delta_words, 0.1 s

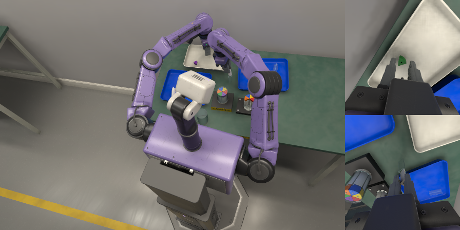R 66 1146 806, 17 98 -7, 40 0 92, 12. L -28 1218 989, 0 100 0, 19 0 -98, 30. Base. Camera 1257, -16 88 45, 98 17 0

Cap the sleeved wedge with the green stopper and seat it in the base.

R left 1 down 3 away 1 cw 1 close 4 L down 12 tipaway 0 B500500500
